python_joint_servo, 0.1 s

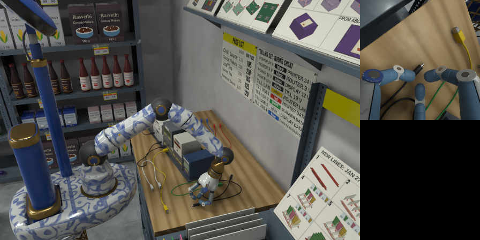R joints 9 55 -25 83 15 74 -142, 441 -200 883, -44 13 -89, -19 95 23, 18, tips 0 -18 132, 14 8 132, -14 8 132. Torso joints 567. Base. Camera -29 -1042 1790, 37 80 -46, 90 -43 -2
arm.servo_j([0.163, 0.954, -0.439, 1.443, 0.263, 1.288, -2.472])
arm.gripper.move(0.018)
arm.move_thumb(0.000, -0.018, 0.132)
arm.move_index(0.014, 0.008, 0.132)
arm.move_middle(-0.014, 0.008, 0.132)
torso.move(0.567)
base.move(0.000, 0.000, 0.000)

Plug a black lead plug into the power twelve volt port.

arm.servo_j([0.168, 1.021, -0.430, 1.340, 0.224, 1.390, -2.481])
arm.gripper.move(0.020)
arm.move_index(0.016, 0.009, 0.132)
arm.move_middle(-0.016, 0.009, 0.133)
